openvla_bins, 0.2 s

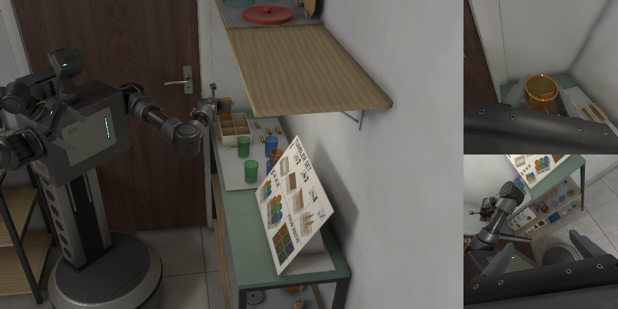R -498 -68 1431, 65 47 60, -6 81 -58, 110. L -29 -247 2091, 34 -23 91, 93 21 -29, 57. Base. Camera 1964, 0 -82 -57

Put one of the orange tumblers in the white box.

128 128 128 128 128 128 255 127 136 135 128 128 128 106 128 128 128
